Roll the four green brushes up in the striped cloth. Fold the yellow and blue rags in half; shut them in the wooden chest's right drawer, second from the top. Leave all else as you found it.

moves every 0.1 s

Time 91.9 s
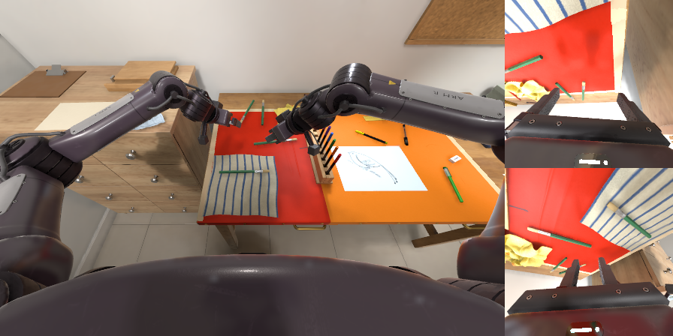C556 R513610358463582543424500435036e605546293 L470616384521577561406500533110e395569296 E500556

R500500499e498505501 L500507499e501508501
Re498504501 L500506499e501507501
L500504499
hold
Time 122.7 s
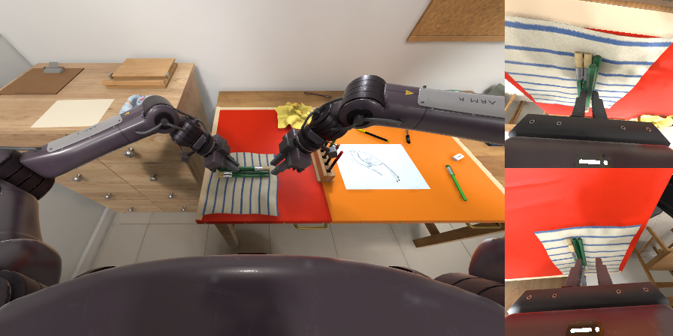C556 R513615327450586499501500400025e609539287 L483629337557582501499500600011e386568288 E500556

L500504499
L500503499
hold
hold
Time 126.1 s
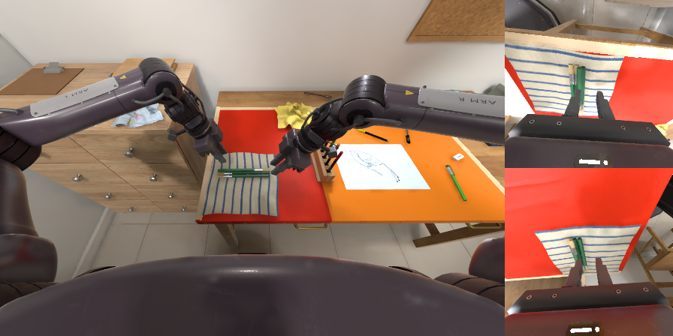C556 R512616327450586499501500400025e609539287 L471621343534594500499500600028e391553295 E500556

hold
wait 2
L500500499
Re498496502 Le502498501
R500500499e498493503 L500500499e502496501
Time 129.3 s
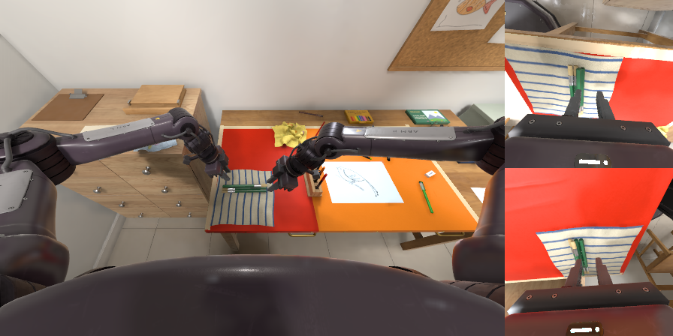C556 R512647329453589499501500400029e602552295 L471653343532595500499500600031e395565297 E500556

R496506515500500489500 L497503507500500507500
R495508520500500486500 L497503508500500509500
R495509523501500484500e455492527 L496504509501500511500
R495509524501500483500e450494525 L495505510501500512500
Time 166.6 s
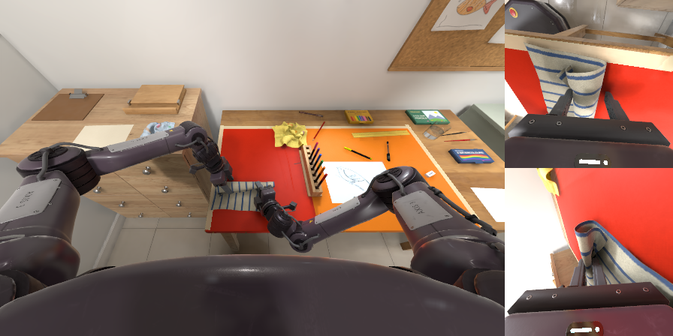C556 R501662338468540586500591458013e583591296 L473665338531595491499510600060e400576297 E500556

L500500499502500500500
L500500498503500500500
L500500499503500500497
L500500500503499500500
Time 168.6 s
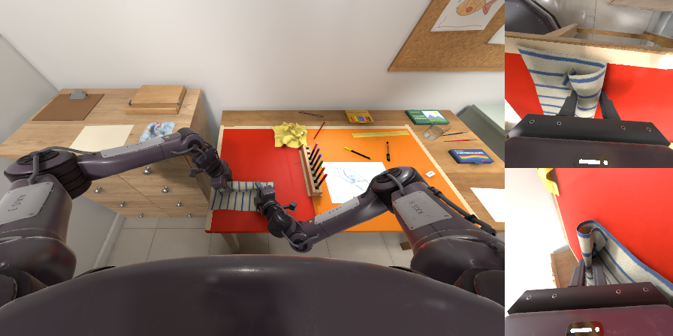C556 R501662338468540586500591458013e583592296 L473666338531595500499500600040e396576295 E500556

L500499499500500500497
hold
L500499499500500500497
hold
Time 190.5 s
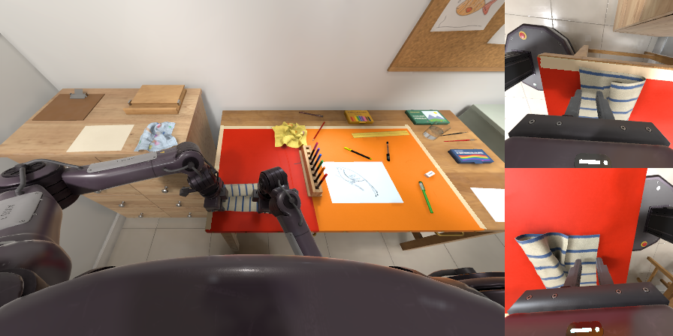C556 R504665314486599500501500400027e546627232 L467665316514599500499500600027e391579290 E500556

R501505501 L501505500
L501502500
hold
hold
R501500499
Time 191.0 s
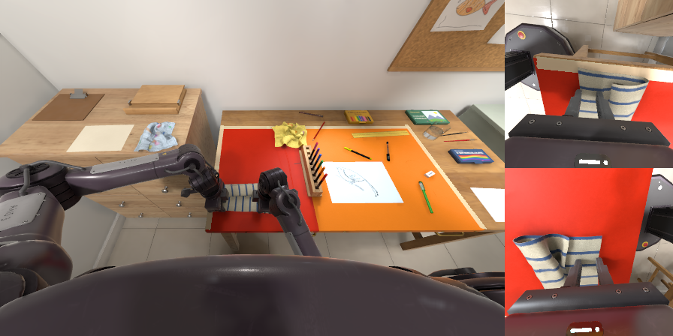C556 R504666315486599500501500400027e546627232 L467666316514599500499500600027e392579290 E500556

R501501499 L500500499
R500502499 L501501499
R500502499 L501502499
R500502499
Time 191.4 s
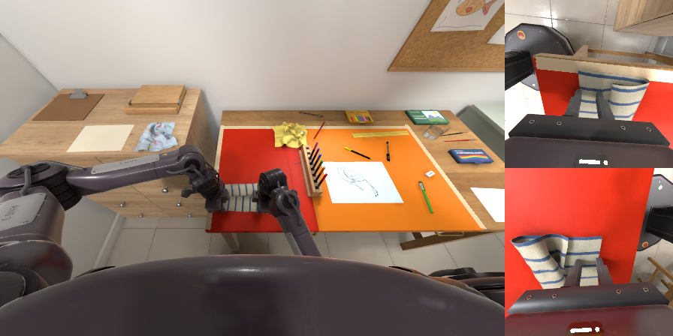C556 R504667314486599500501500400027e546627232 L467667316514599500499500600027e392580289 E500556

R500502499 L501501499
R500502499500500500494 L501502500500500500494
R501503499
L501501499
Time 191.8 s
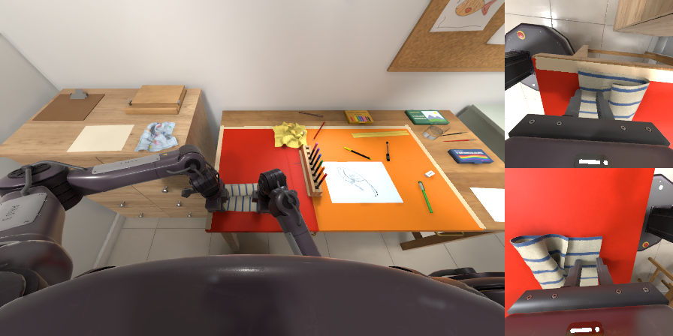C556 R504667315486599500501500400027e546627232 L467667316514599500499500600027e392580290 E500556

hold
hold
R500502499
R500502499500500500494 L501502499500500500494
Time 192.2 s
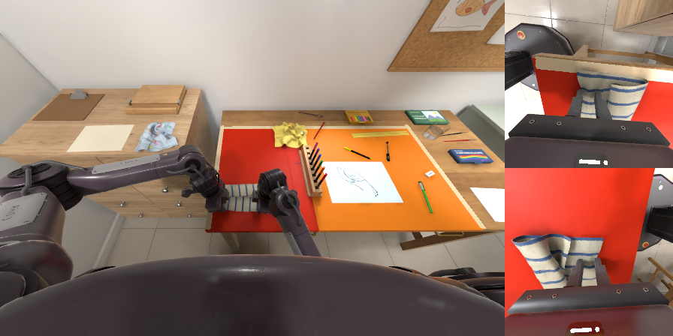C556 R504667315486599500501500400021e546627232 L467667316514599500499500600021e392580290 E500556

hold
L500501499
hold
R501502499499500500495 L500502499500500500496
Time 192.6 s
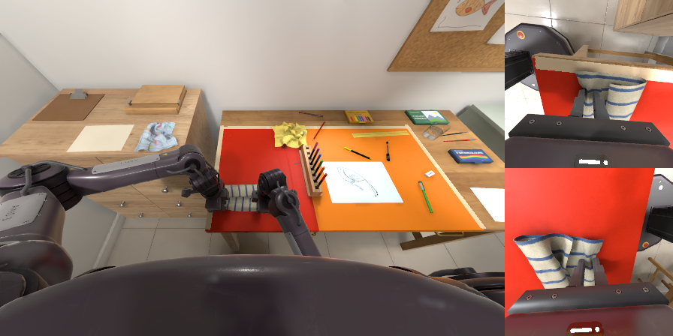C556 R504667315486599500501500400015e546627232 L467667316514599500499500600015e392580290 E500556

hold
R501502499500500500497 L500501498500500500496
hold
R501503499500500500497 L501502499500500500497
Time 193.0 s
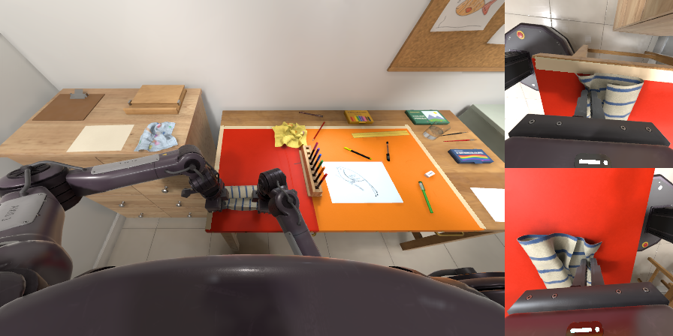C556 R504667315486599500501500400007e546627232 L467667316514599500499500600006e392580290 E500556

hold
hold
R501502499
R501503499500500500497
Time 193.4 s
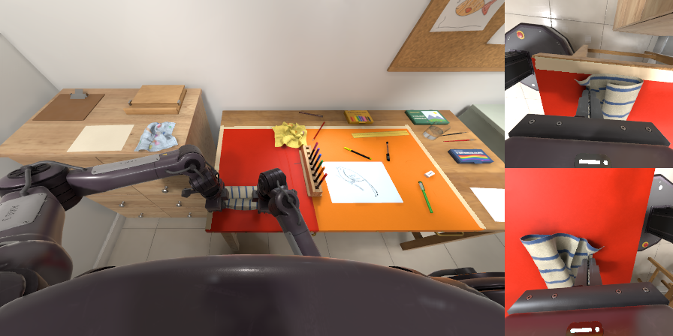C556 R504667315486599500501500400002e546627232 L468667316514599500499500600002e392580290 E500556

L500501499
hold
R501502499500500500504
L501502499
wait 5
R501501499 L500501499501500500500
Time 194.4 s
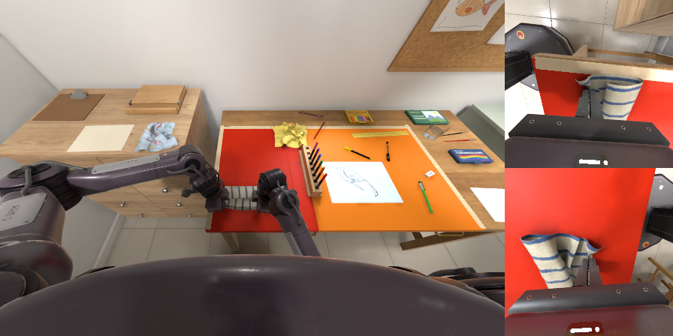C556 R504667315486599500501500400002e546627232 L468667316514599500499500600002e392580290 E500556

R501499499501500500500 L500499499502500500500
R501497500503500500500 L501497499503500500500
R501495501504500500500 L501495499504500500500
R501493501505501500500 L501492500505500500500
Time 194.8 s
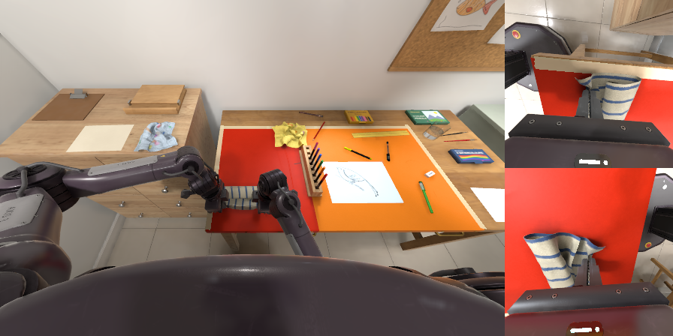C556 R504666315486599504501504400002e547627231 L468666316514599505499495600002e391579288 E500556

R501491501506501500500 L501491501506500500500
R501490502507500500500 L500491501507500500500
R501491503507500500500 L500491502507500500500
R501492504507500500500 L501491503507500501500
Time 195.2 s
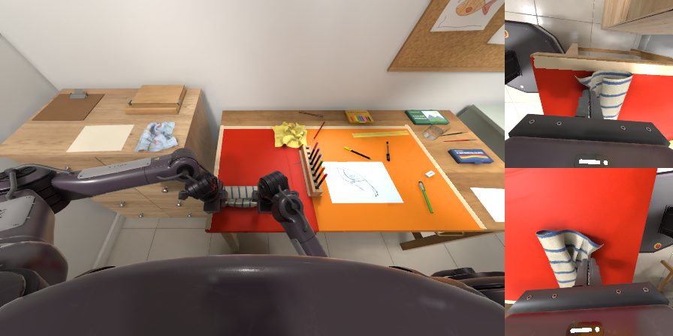C556 R504662316486598514501514401002e553628231 L467662317514598514499486599002e388578287 E500556

R501492504507500500500 L501491504507500501500
R501491505507500501500 L501491504507500500500
R501491505507500501500 L501491505507500500500
R501492505507500500500 L501491505508500500500
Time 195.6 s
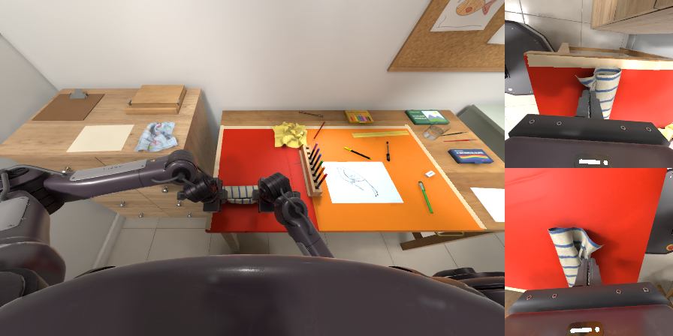C556 R504659319486596524500524403002e559627231 L468658319514596525499475597002e387577286 E500556

R501492505507500500500 L501492506508500500500
R501491505507499500500 L501492505507500500500
R501492505507500500500 L501492505506500500500
R502492506506500500500 L502492506506500500500
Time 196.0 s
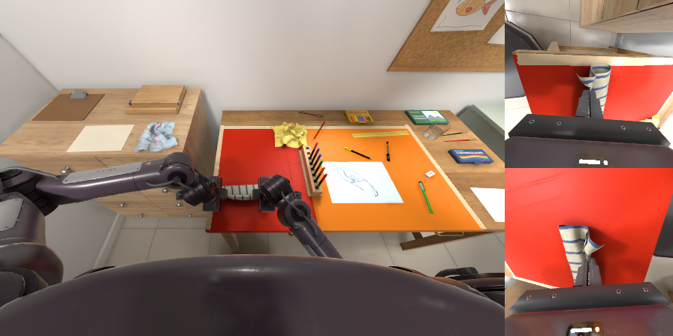C556 R504655321486593534501535406002e567627234 L468655322514593535499465594002e385576284 E500556

R502492505505500500500 L502492506506500500500
R501493504505500500500 L501493505505500501500
R501494504505500500500 L501494503504500501500
R502495503 L502495502503500500500
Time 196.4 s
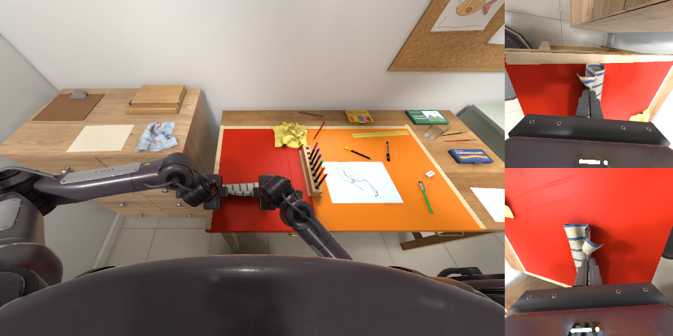C556 R504652324486590541501542409002e572625237 L468652325513590542499458591002e385576284 E500556

R501497501502500500500 L501496501502500500500
R500498500
hold
hold
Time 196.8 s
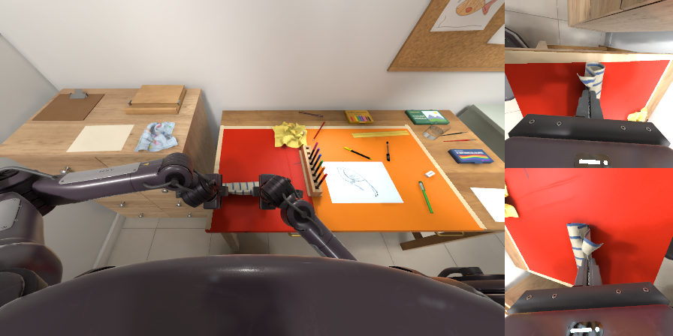C556 R505651325486589543501543410002e573625238 L468651325513589543499456590002e385576284 E500556

hold
hold
R501499499 L501499500
R501498500499500500500 L501498500499500500500
R501497501498500501500 L501496501498500500500
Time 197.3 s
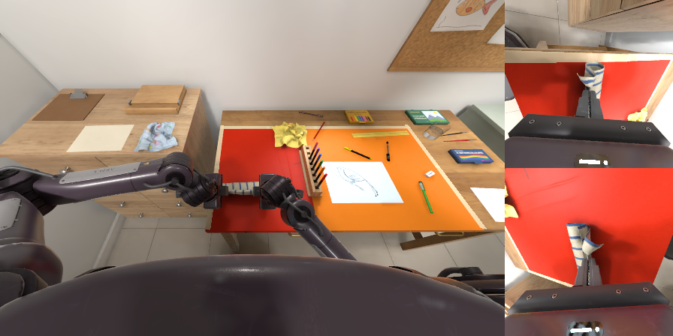C556 R505651325486590542501542409002e572626238 L468651325513589543499457590002e385576284 E500556

R501496501498500500500 L500495501498500500500
R501495501498500500500 L501495502497500500500
R501494502497500500500 L501494502497500500500
R501494502496500500500 L501493502497500500500
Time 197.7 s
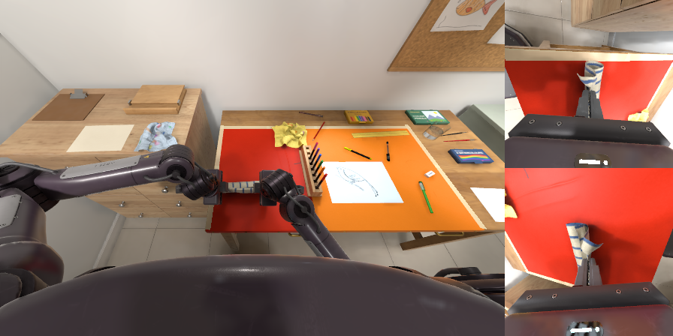C556 R505649326486591538500539408002e566627237 L469649326514591539499461592002e386575286 E500556

R501493502497500500500 L501493502496500500500
R501493502497500500500 L501494502496500500500
R501493502497500500500 L502494502496500500500
R502494502496500500500 L502493502497500500500
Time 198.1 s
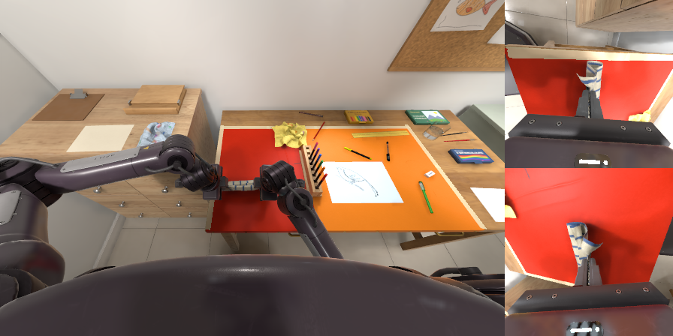C556 R505646327486593533501534406002e559628237 L469646328514593533499467594002e388573288 E500556

R502494501496500500500 L501493502497500500500
R501494501497500500500 L501495502497500500500e504493506
R501495501498500500500 L501496501497500500500e503489507
R501496501 L501496500e502490505
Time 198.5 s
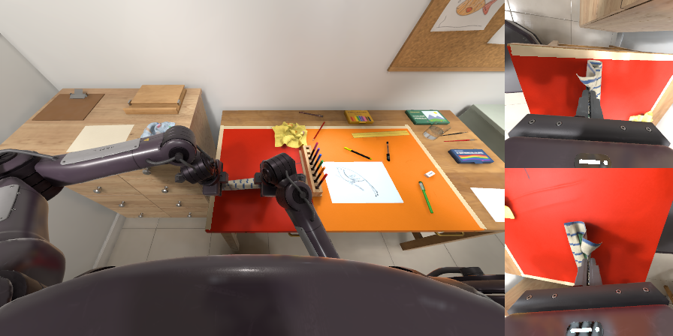C556 R505644328486595528501529404002e553628239 L469644329514595529499471596002e389570291 E500556

R501497500499500500500 L501497500499500500500e503492504
Le502497502
L501499499
hold
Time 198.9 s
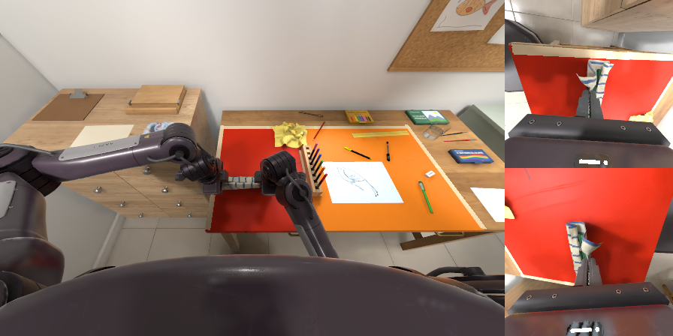C556 R505644328486595527501528404002e552628240 L469644329514595528499472596002e389568291 E500556

hold
hold
hold
R501499501 L501499501
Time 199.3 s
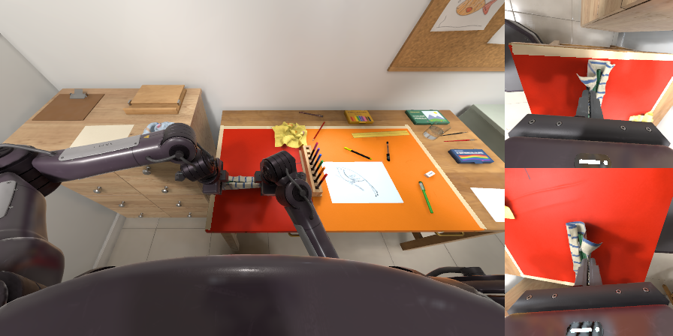C556 R505644328486595527501528404002e552628240 L469643329514595528499472596002e389568291 E500556

R501498503 L501498503
R501497505501500500500 L501497505501500501500
R501497506 L501497506
R502497508501500500500 L502496508501500500500
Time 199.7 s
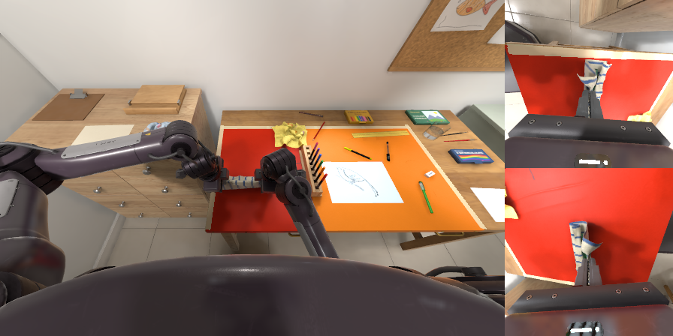C556 R506643331486595528501529404002e551628242 L470643331513595528499471596002e390568292 E500556

R502496510502500500500 L502496509502500500500
R502496511 L501497510
R502498510502500500500 L502498510502500500500
R501499510 L502498510
